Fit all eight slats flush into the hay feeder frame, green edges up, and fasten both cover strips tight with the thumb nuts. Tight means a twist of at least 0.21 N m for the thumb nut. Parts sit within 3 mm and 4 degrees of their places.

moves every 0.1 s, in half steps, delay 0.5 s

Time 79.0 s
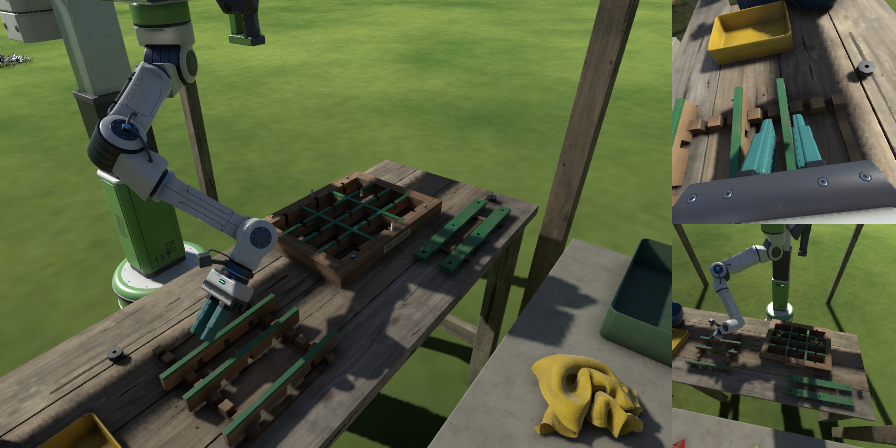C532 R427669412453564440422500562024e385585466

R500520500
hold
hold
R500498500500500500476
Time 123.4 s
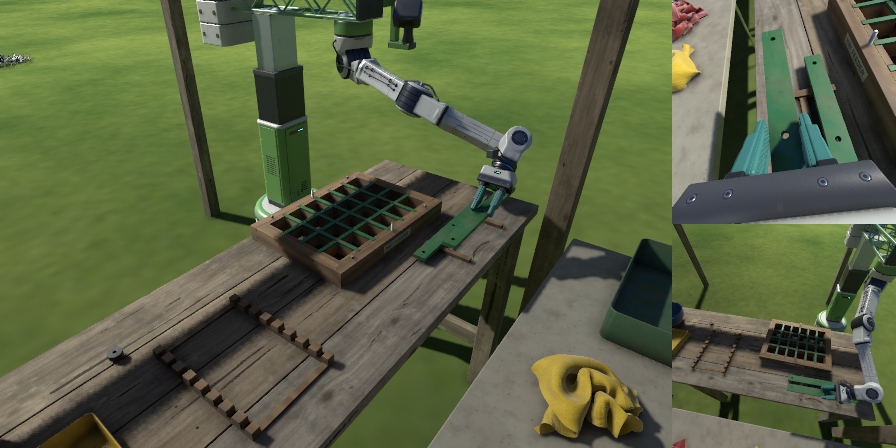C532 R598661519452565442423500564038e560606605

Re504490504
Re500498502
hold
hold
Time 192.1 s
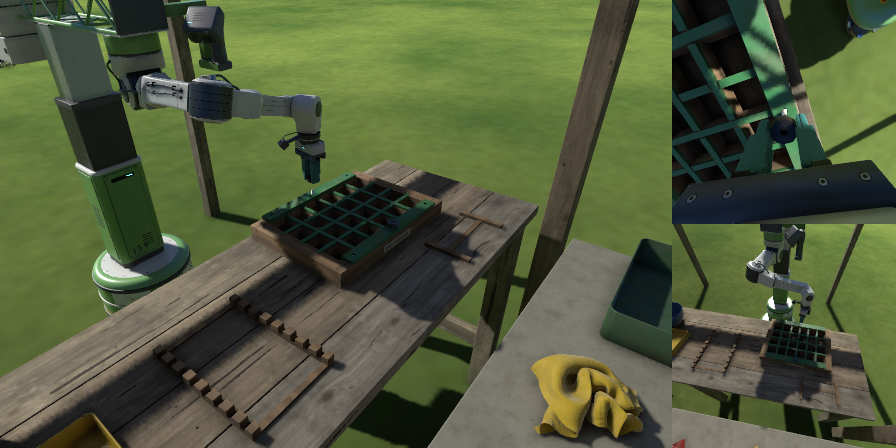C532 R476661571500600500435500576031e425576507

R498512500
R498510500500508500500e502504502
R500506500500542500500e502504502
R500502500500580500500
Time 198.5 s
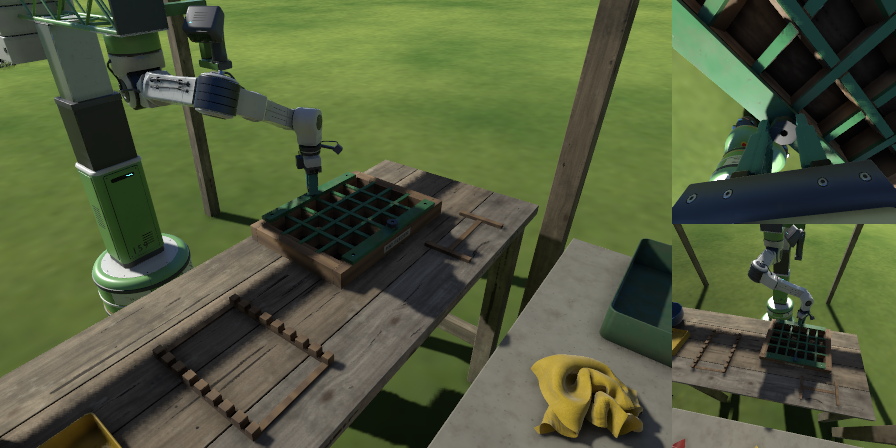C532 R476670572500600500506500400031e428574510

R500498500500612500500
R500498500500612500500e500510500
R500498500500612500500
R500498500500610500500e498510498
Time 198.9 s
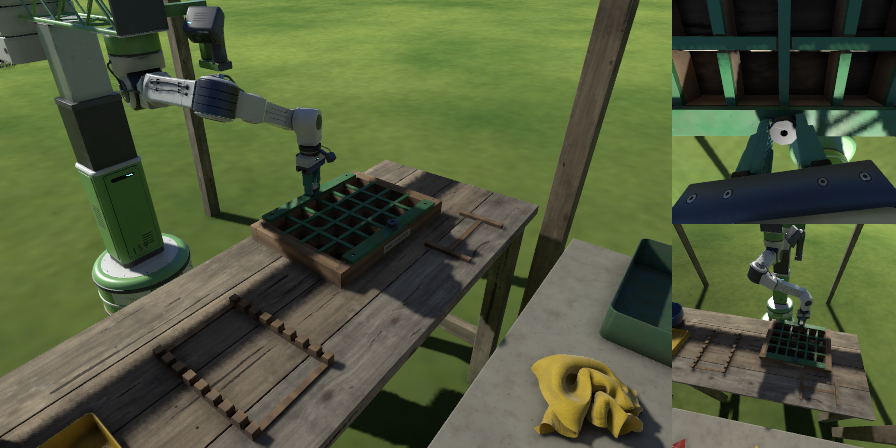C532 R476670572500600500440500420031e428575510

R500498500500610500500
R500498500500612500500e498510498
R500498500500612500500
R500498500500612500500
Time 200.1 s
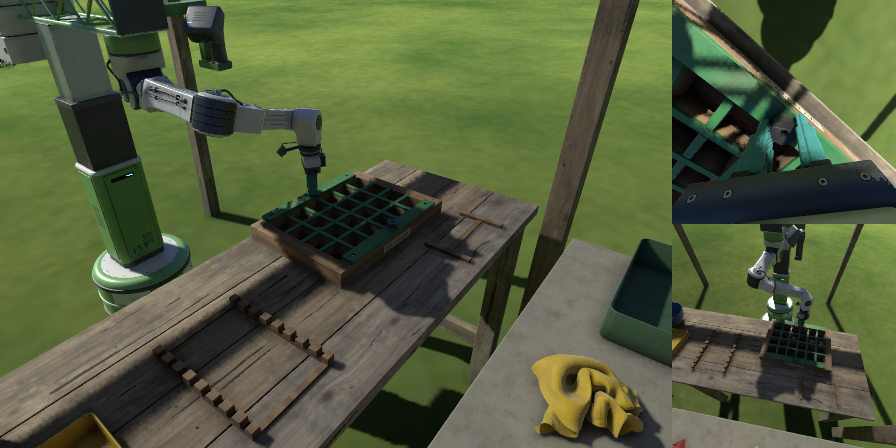C532 R476670572500600500490500600031e426584507

R500500500500612500500e496518498
R500500500500604500500
R500500500500568500500
hold
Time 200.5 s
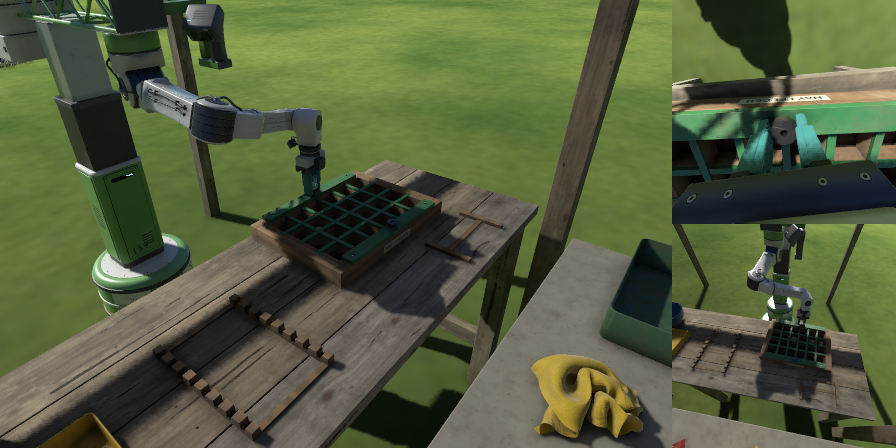C532 R476670572500600500564500577031e425588506

hold
hold
R500498500500502500510
R500498500500504500508
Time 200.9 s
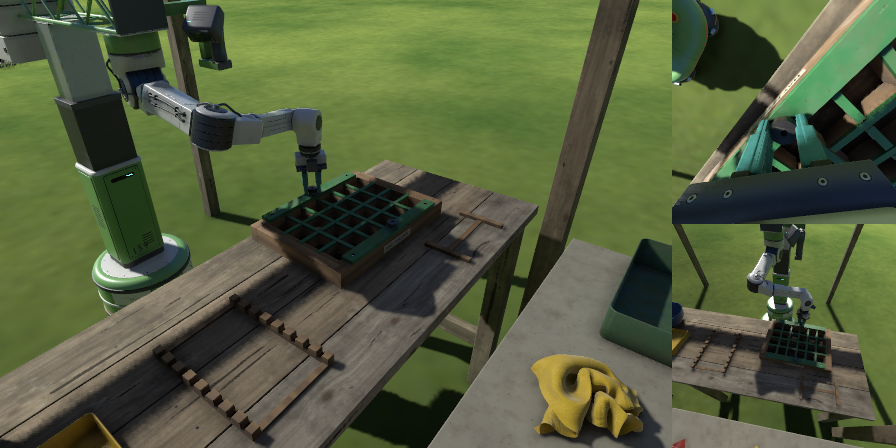C532 R476670572500600500600500502031e423593506

hold
R500498500500494500500
R500500500500456500500e506482502
R498500500500416500500
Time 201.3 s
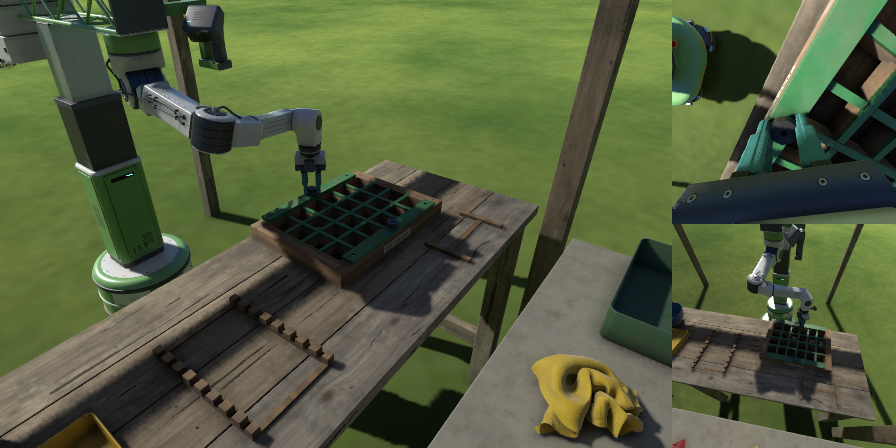C532 R476670572500600500600500497031e423593506

R498498500500394500500
R498498500500390500500e506480504
R500500500500388500500
R500500500500388500500e506476504
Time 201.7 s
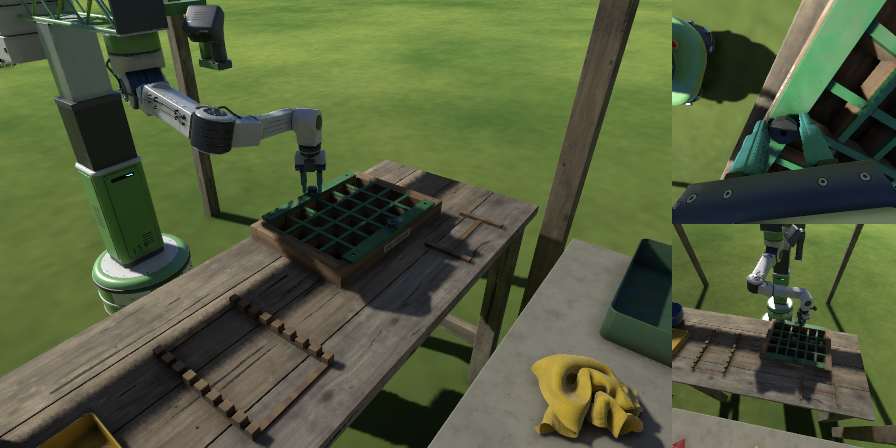C532 R476670572500600500600500508039e424592506

R500500500500388500500
R500498500500388500500e506478504
R500500502500390500500
R500498502500390500500e506484504
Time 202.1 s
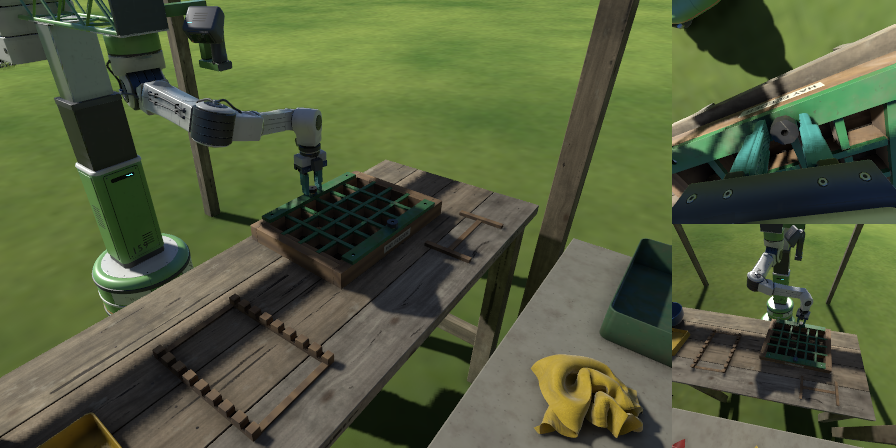C532 R476670572500600500573500568039e424589506

R500498500500388500500
R500500498500388500500e504480504
R500502500500388500500
R500498500500388500500e504482504
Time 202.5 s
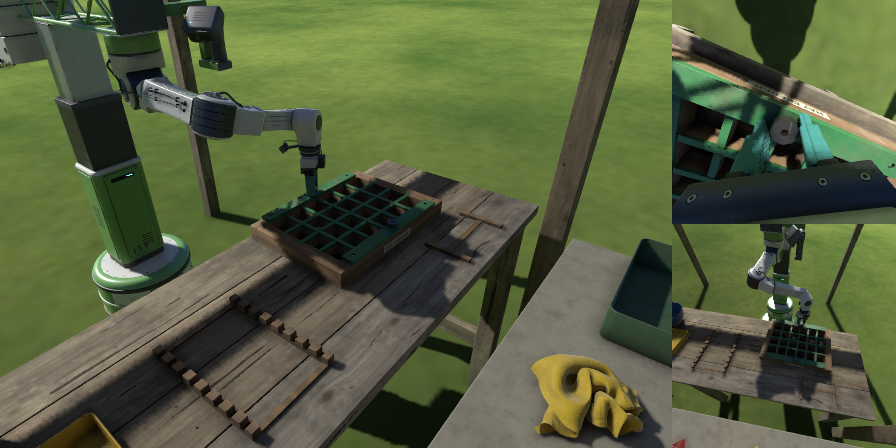C532 R476670571500600500502500600039e425585507

R498498500500390500500
R500498500500390500500e504484504
R500500502500388500500
R500498500500388500500e505484508
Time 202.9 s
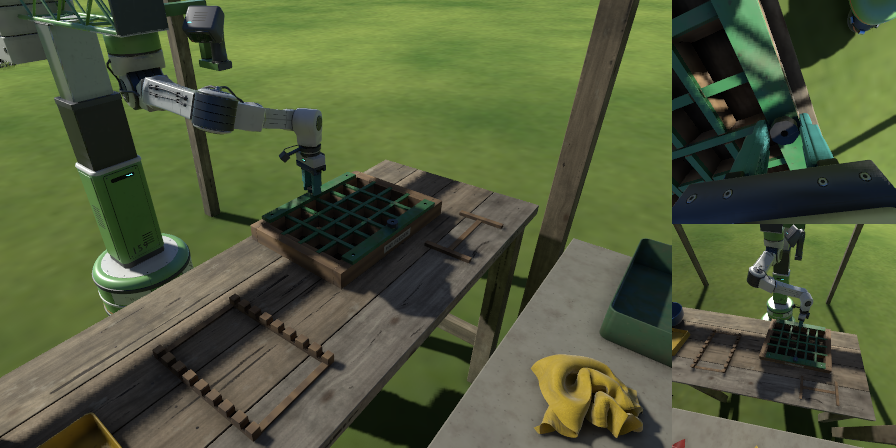C532 R476670571500600500430500571039e426581508

R498500500500388500500
R500498500500388500500e504486506
R500498500500390500500
R500500500500390500500e502488502
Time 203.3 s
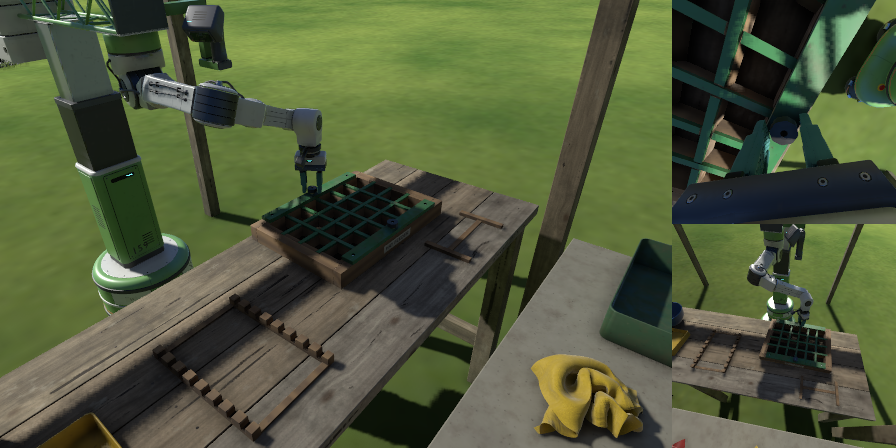C532 R476670571500600500400500499039e427578509

R500500500500388500500
R500500500500388500500e504486506
R498502500500388500500
R500498500500388500500e502488504
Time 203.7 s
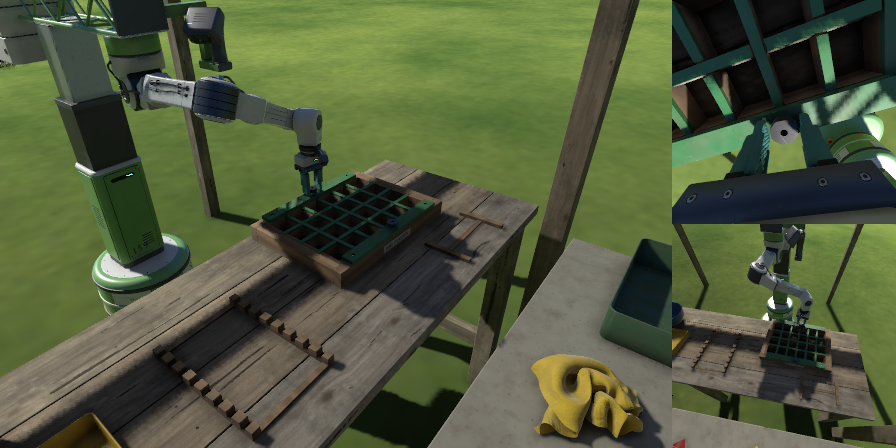C532 R476670572500600500439500421039e428575510

R500498502502390500500
R500498502500396500461e504490506
R500500500500430500500
R500498500500470500500
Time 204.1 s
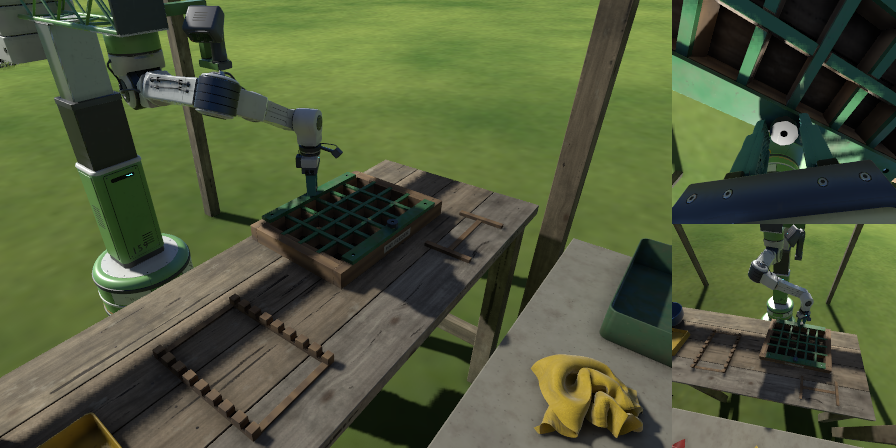C532 R476670571500600500504500400039e428574511

hold
R500498500500506500500
R500498500500544500500
R500498500500586500500e496504494
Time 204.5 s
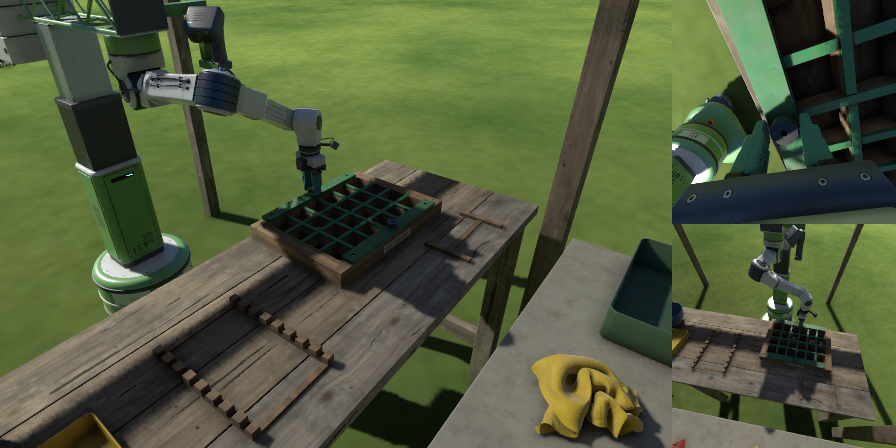C532 R476670572500600500571500430039e429572511

R500498500500606500500
R498498500500610500500e498504498
R498498500500612500500
R498498500500612500500e498506498
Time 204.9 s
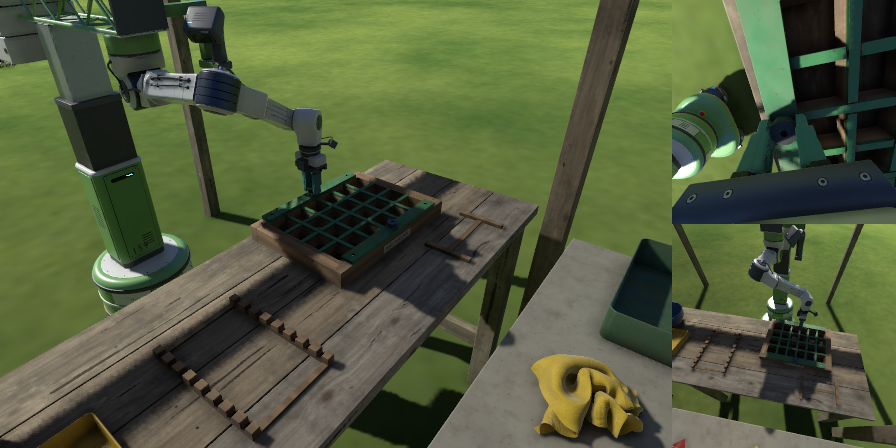C532 R476670572500600500572500431030e429571512

R498498500500612500500
R498498500500612500500
R498500500500612500500e496510494
R500500500500610500500
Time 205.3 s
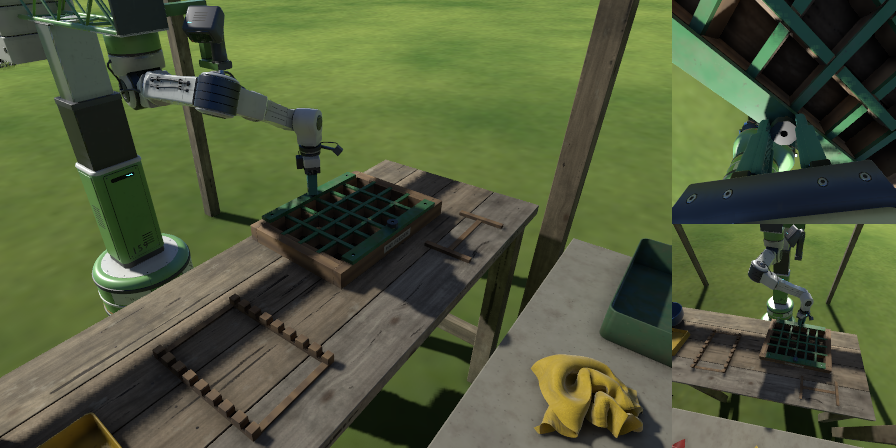C532 R476670572500600500506500400030e428573511

R500500500500610500500e500508500
R500500500500612500500
R500500500498612500500
R500500500498612500500e496512494
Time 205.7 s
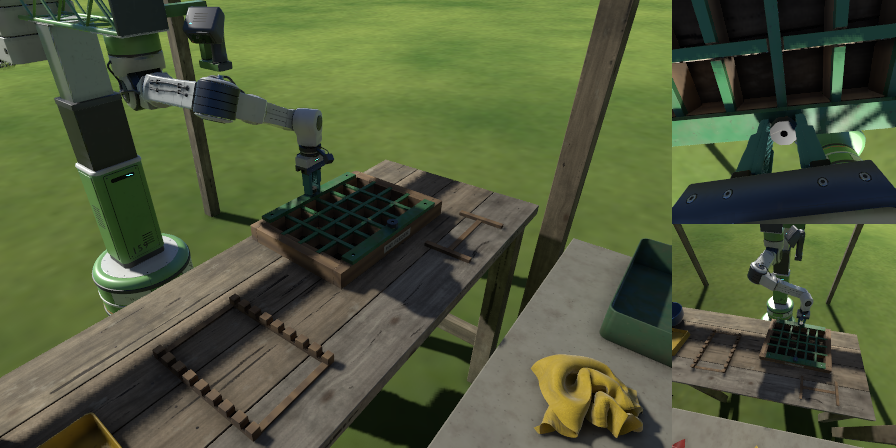C532 R476670571500600500425500434030e428576509

R500500500500612500500
R500500500500612500500e498512498
R500500500500612500500
R500500500500612500500e496512496
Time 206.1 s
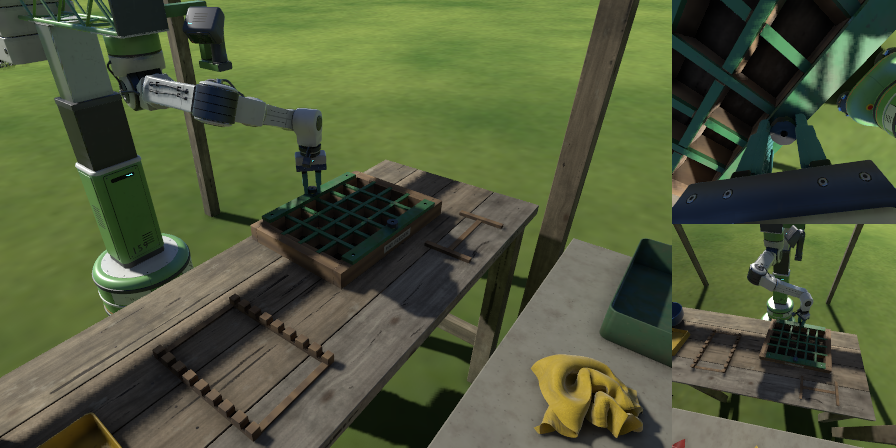C532 R476670571500600500400500507030e427579509

R500500500500612500500
R500500500500610500500e498514498
R500500500500610500500
R500500500500612500500e500516500
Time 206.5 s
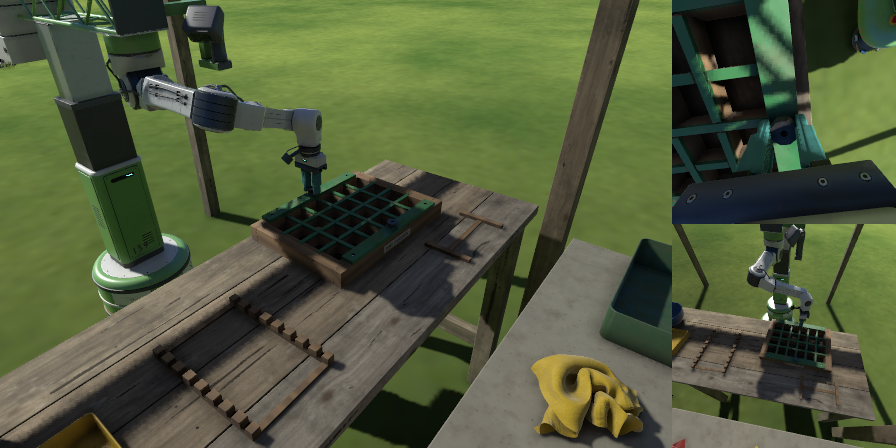C532 R476670571500600500436500577030e426582508

R500500500500612500500
R500500500500612500500
R500500500500612500500e496518498
R500500500500612500500
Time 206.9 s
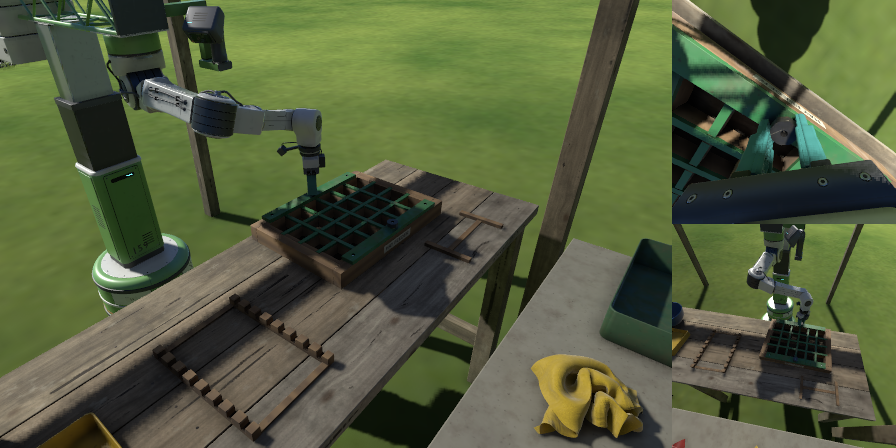C532 R476670572500600500500500600030e426584507

R500500498500612500500e498516500
R500500498500604500500
R500500498500566500500
R500500498500526500500
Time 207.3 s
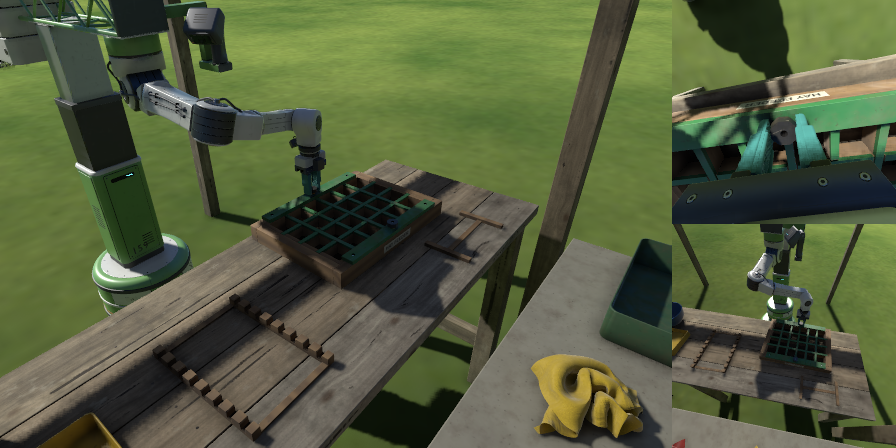C532 R476670572500600500572500570030e425588506

hold
hold
R500500498500502500510
R500500498500504500509
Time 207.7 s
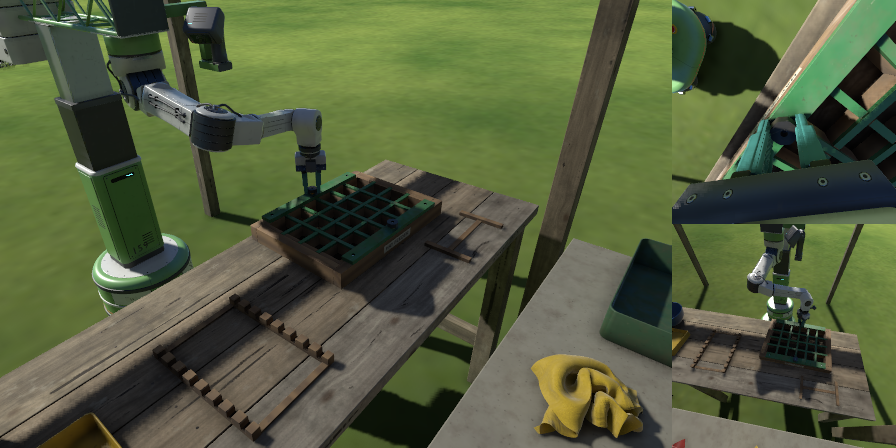C532 R476670572500600500600500500030e424593506

R500498498
R500498500500494500500
R500498502500454500500e504486502
R498498502500414500500
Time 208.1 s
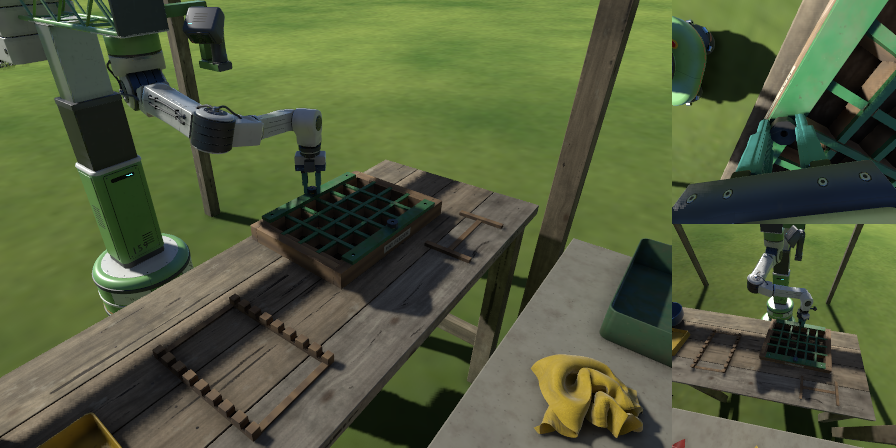C532 R476670572500600500600500496030e424593506

R498498500500394500500e504478502
R498500500500390502500
R500500500500388500500e506478504
R500500500500388500500
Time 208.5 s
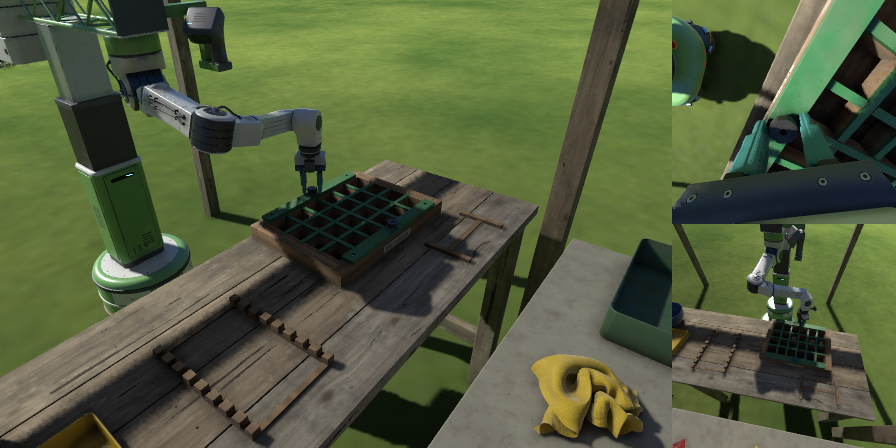C532 R476670571500600500600500500039e424593506

R500498500500388500500e504478502
R500500502500388500500
R500498500500388500500e508480505
R500498500500388500500
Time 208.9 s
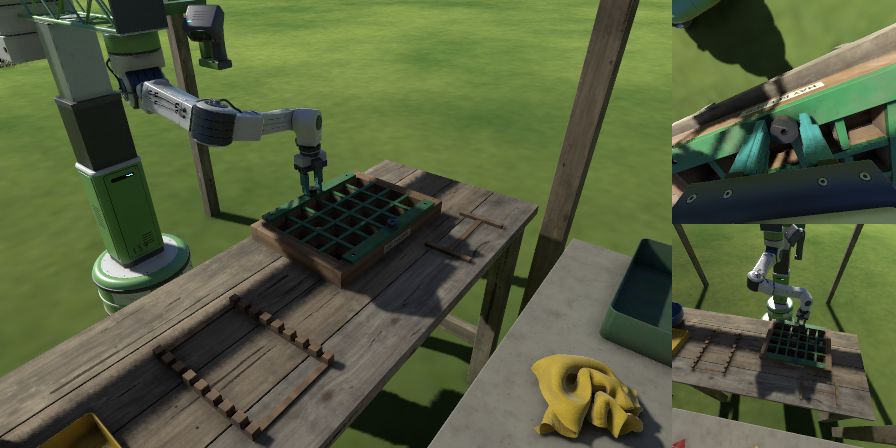C532 R476670572500600500566500575039e425588506

R500498500500388500500e506478506
R498500500500390500500
R500500500500390500500
R500500500500388500500e504484504
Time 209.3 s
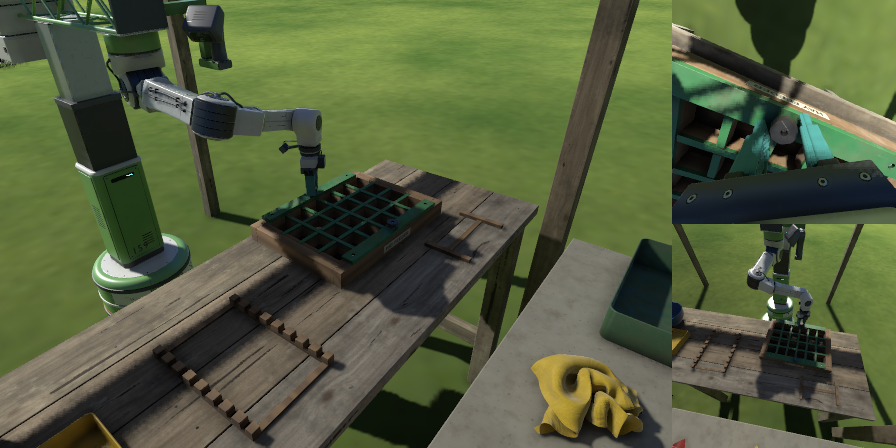C532 R476670572500600500502500600039e425585507

R500498500500388500500
R500498500500388500500
R500500500500388500500e505488508
R500500500500388500500
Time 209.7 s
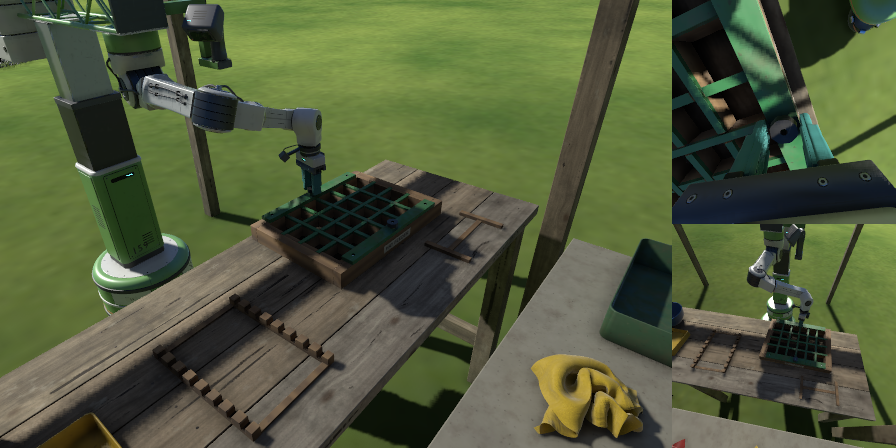C532 R476670572500600500430500571039e426581508

R498498502500390500500e504484506
R500496500500390500500
R500500500500388500500e502488502
R500502500500388500500
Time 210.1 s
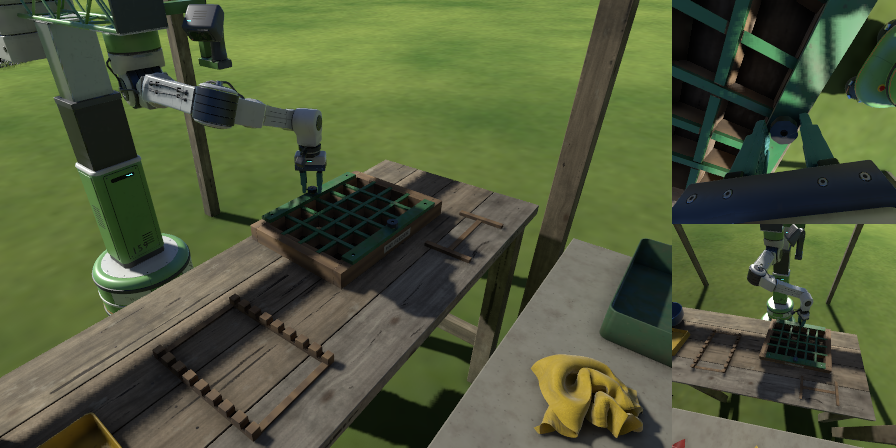C532 R476670571500600500400500498039e427579508

R500500500500388500500e504484506
R500500500500388500500
R500498500500390500500
R500498500500390500500e502488504
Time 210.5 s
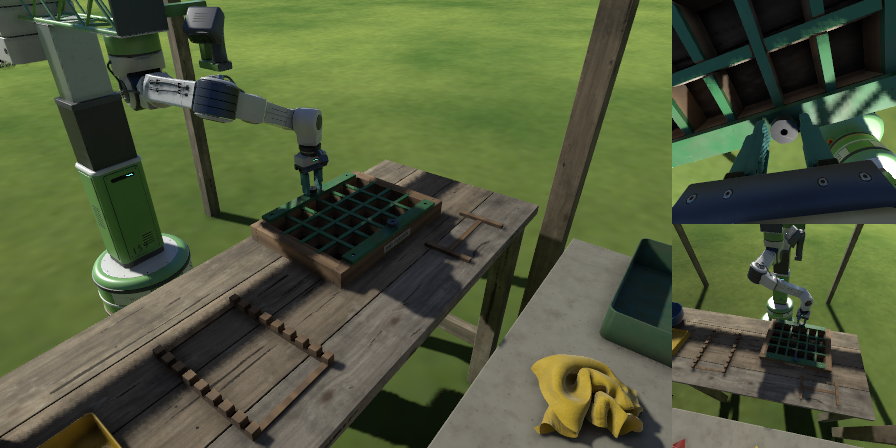C532 R476670572500600500431500427039e428575510

R500500500500388500500
R500498502500394500461e504490506
R498498500500430500500
R498498500500470500500
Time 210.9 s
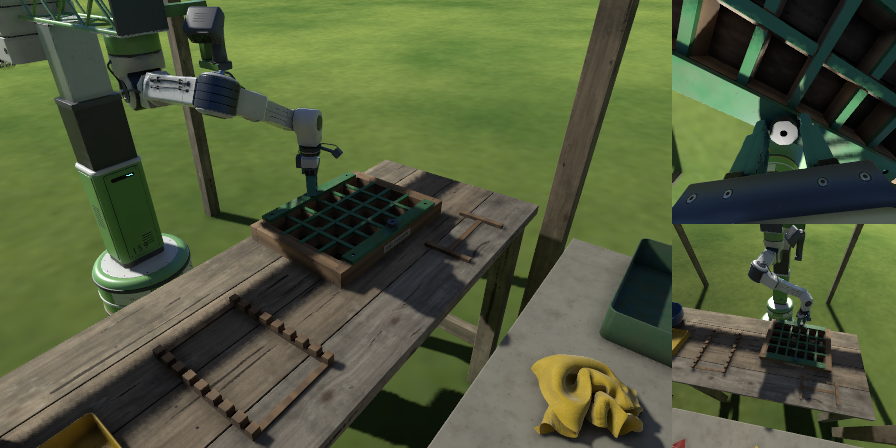C532 R476670571500600500514500401039e428573511

hold
R500500500500506500500
R500500500500544500500
R500500500500586500500e498508496
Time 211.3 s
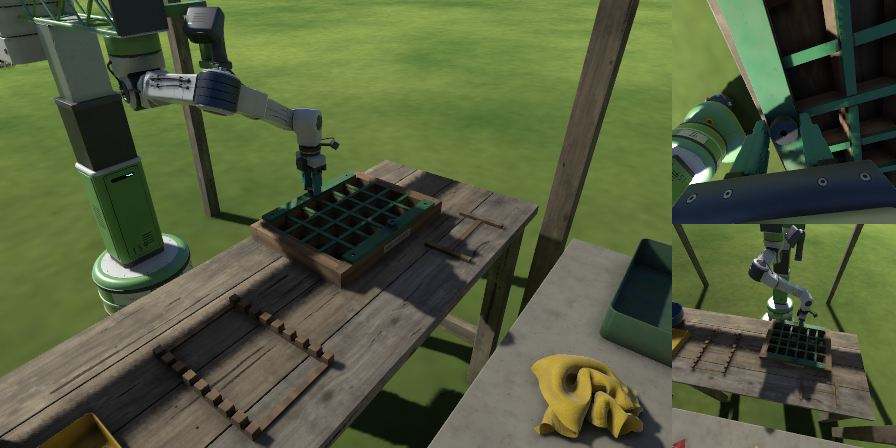C532 R476670572500600500574500433039e429571512

R500500500500608500500e498508496
R500500500500610500500e498508496
R500500500500612500500e496508494
R500500500500612500500
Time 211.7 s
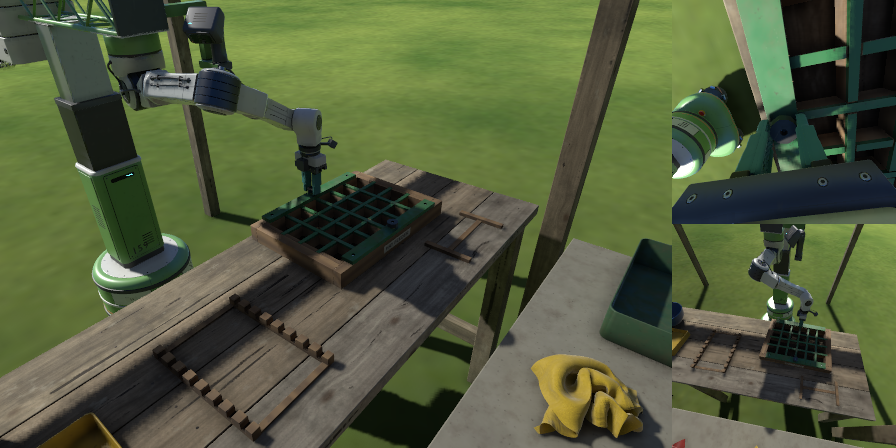C532 R476670571500600500568500427031e429572511

R500500500500612498500e498506498
R500500500500612498500
R500500500500612500500
R500500500500610500500e496514494
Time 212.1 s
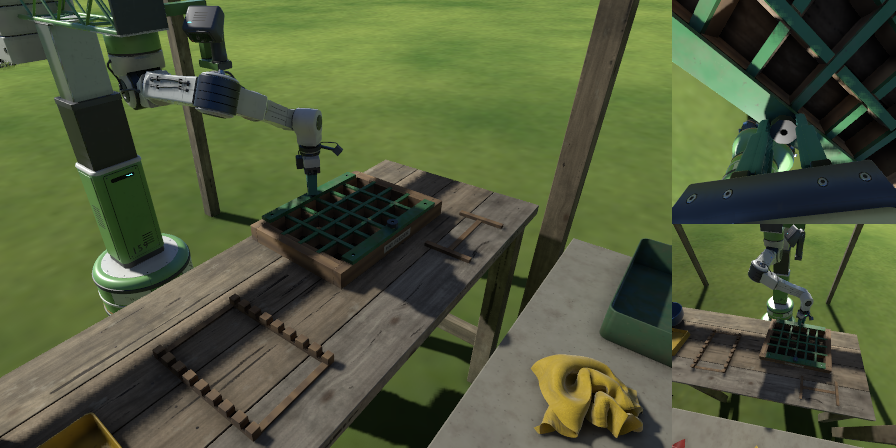C532 R476670572500600500507500400031e428573511

R500500500500610500500
R500500500500612500500e498506498
R500500500500612500500
R500500500500612500500
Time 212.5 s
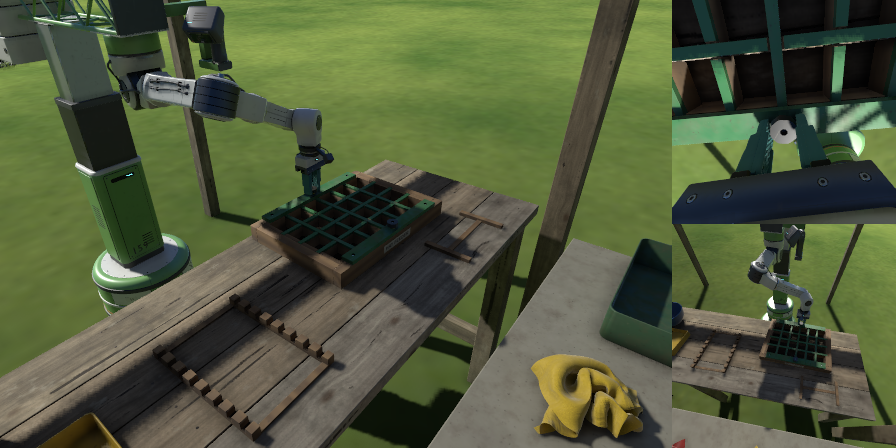C532 R476670572500600500426500433031e428576510

R500500500500612500500e496514496
R500500500500612500500
R500500500500612500500
R500500500500612500500e496514494
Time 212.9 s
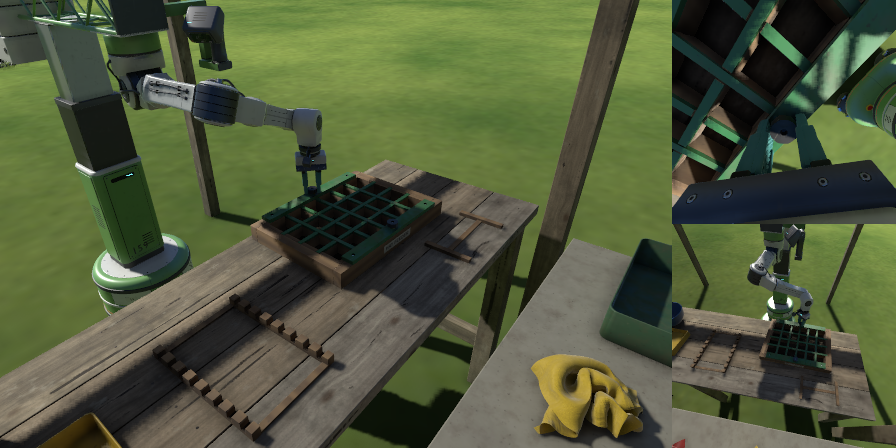C532 R476670572500600500400500497031e427578509

R500500500500610500500
R500500500500610500500e498514498
R500500500500612500500
R498500500500612500500e498514498
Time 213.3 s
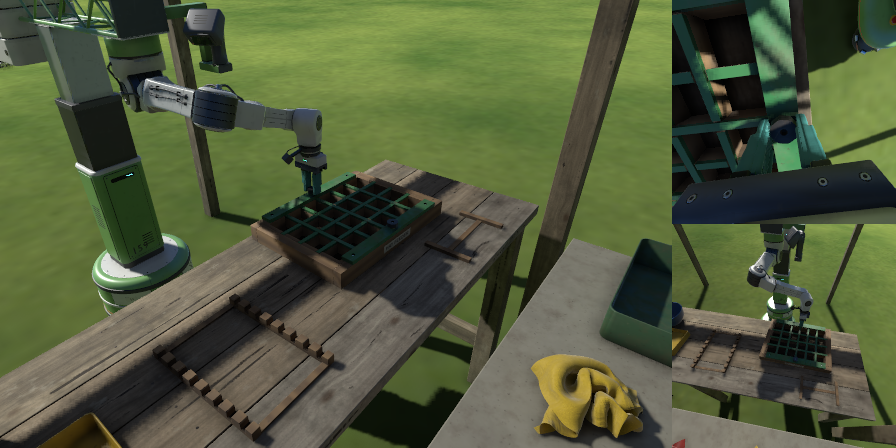C532 R476670572500600500428500569031e427581508

R498500500500612500500
R498500500500612500500
R500500500500612500500e496518498
R500500500500612500500
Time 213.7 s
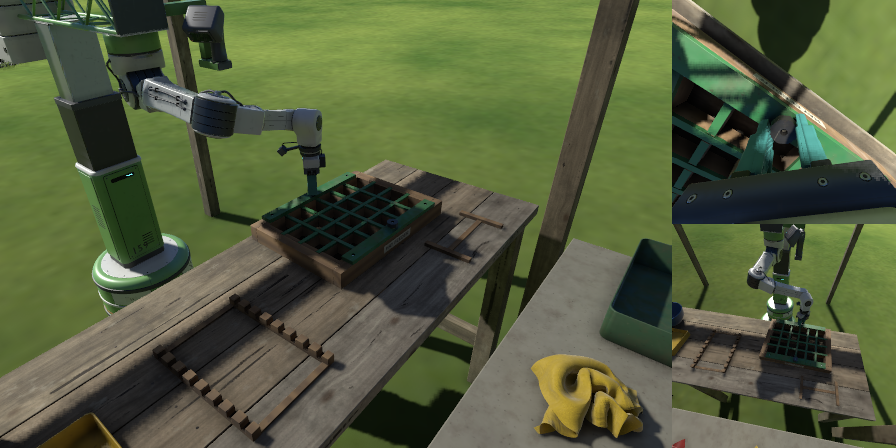C532 R476670572500600500499500600031e426584507

R500500500500610500500e498516500
R500500500500604500500
R500500500500568500500
hold
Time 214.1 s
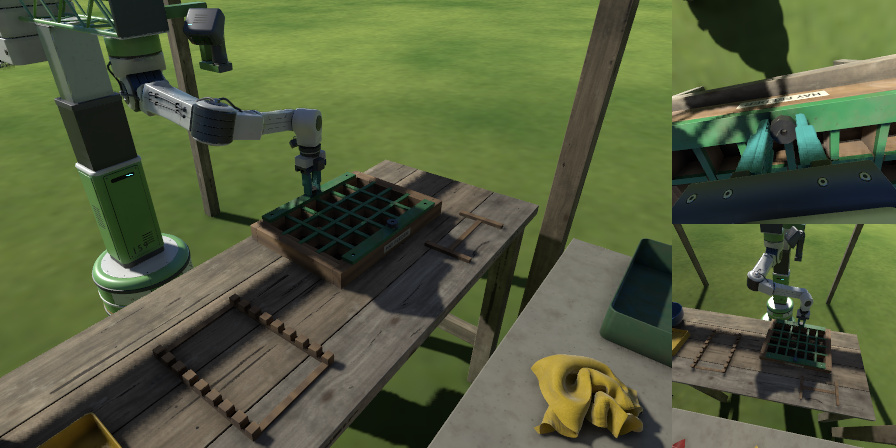C532 R476670572500600500578500562031e424589506

hold
hold
R500500500500502500510
R500500500500504500508
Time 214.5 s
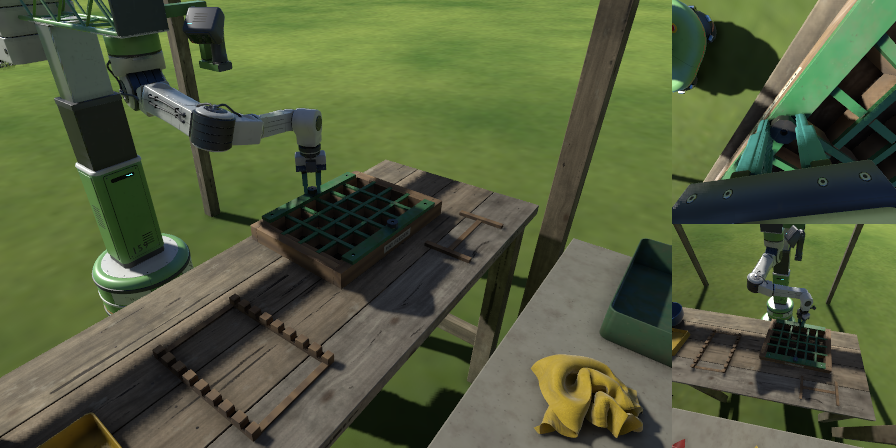C532 R476670571500600500600500503031e424592506

hold
R500498500500494500500
R500498500500456500500
R500498500500416500500e506480504
R498500502500394500500
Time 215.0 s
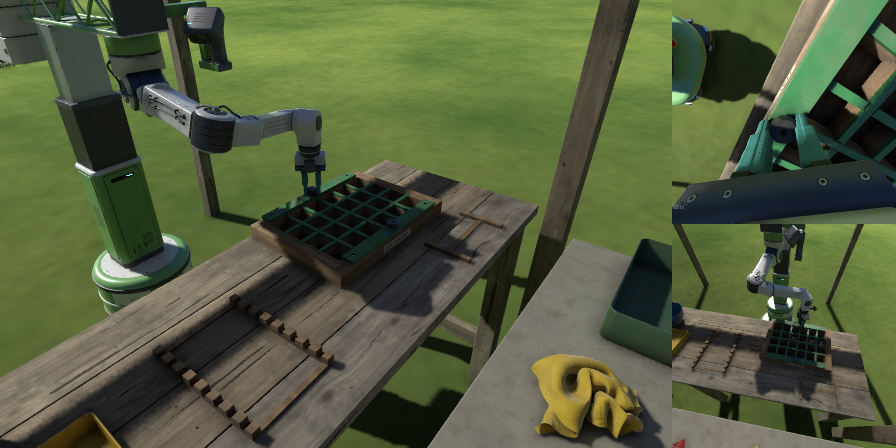C532 R476670571500600500600500497031e424593506

R498500502500390500500e508472505
R500500500500388500500
R500498500500388500500
R500498500500388500500e508480507
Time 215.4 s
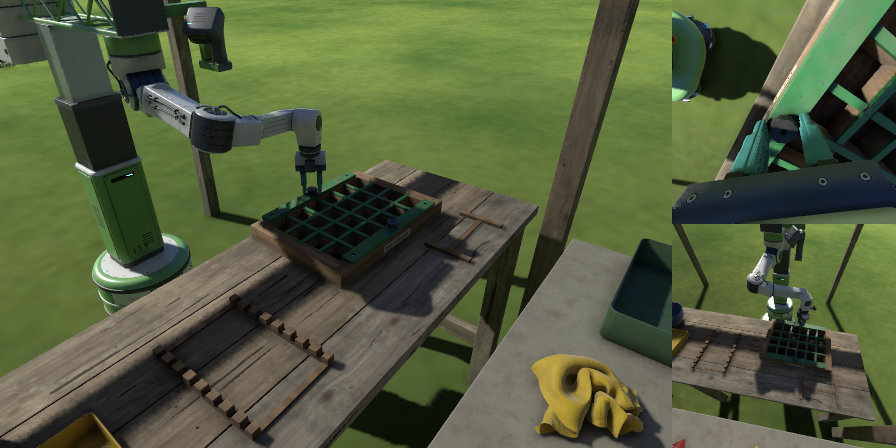C532 R476670571500600500600500508039e424592506

R498500500500388502500
R500498500500388500500e506480504
R500500500500390500500
R500500500500390500500e506482506
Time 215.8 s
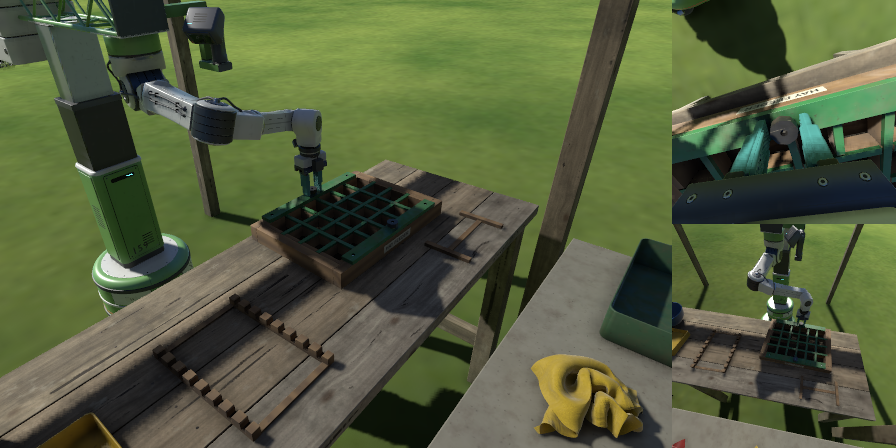C532 R476670572500600500566500575039e425588506

R500500500500388500500
R500498500500388500500e504482504
R500500500500388500500
R500498500500388500500e504486504
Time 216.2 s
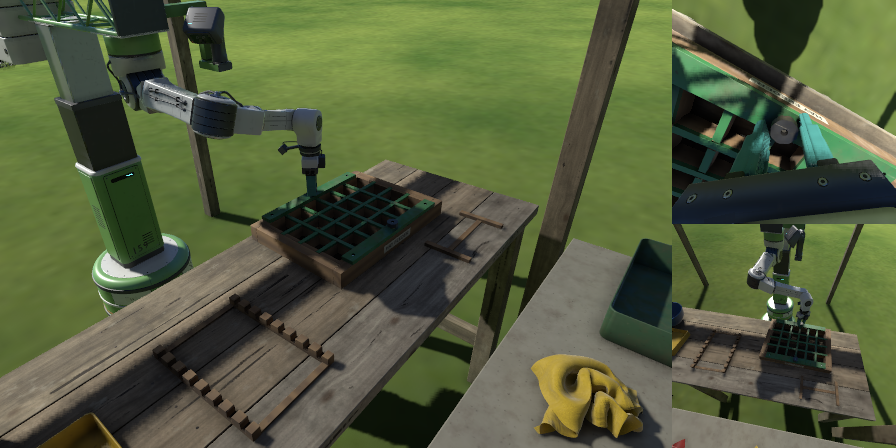C532 R476670572500600500491500600039e426584507

R500498500500390500500
R500500500500390500500e505482508
R498500500500388500500
R498498500500388500500e504484506
